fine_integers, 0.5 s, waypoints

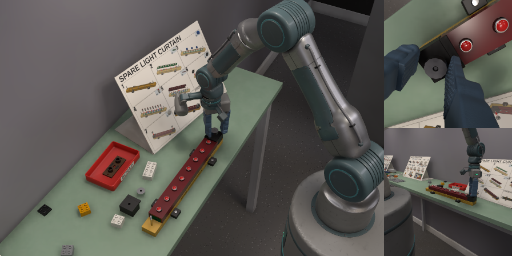R 512 -191 67, -1 -1 -100, 80 60 -1, 36. Base. Camera 75 899 1276, 30 -64 -71, -91 -42 0
51176,-19143,6663,-13997,-28094,145,3581,0,0,0

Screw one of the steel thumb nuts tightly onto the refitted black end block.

49704,-18586,6674,3386,-31199,12,3581,0,-6,-2
